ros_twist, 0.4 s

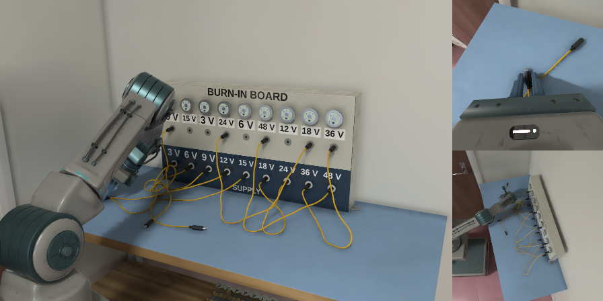R 473 442 16, -41 50 -76, 78 63 -1, 17. Base. Camera -253 -696 545, 72 63 -29, 66 -75 -2

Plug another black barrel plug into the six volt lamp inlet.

twist: {linear: {x: 0.002, y: -0.004, z: 0.016}, angular: {x: 0.00, y: 0.00, z: -0.02}}
gripper: {position: 0.000}
cmd_vel: {linear: {x: 0.000, y: 0.000}, angular: {z: 0.000}}
